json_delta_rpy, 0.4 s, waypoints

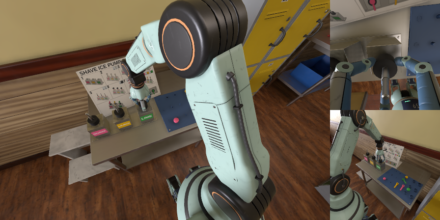R 468 150 134, 0 0 -100, -58 -81 0, 43, tips 0 -30 146, 26 15 146, -25 14 147. Base. Head -21 57. Camera 38 185 703, 51 -20 -84, -36 -93 0

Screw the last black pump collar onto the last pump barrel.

{"arm": {"position": {"x": 0.0, "y": -0.1, "z": -0.9}, "rotation": {"roll": 0.0, "pitch": 0.0, "yaw": -22.0}, "grip": 0.39, "thumb": {"thumb_x": 0.0, "thumb_y": -7.5, "thumb_z": 0.1}, "index": {"index_x": 5.7, "index_y": 3.6, "index_z": 0.3}, "middle": {"middle_x": -6.6, "middle_y": 4.2, "middle_z": 0.3}}, "base": {"forward": 0.0, "left": -0.1, "turn_left": 0.0}}
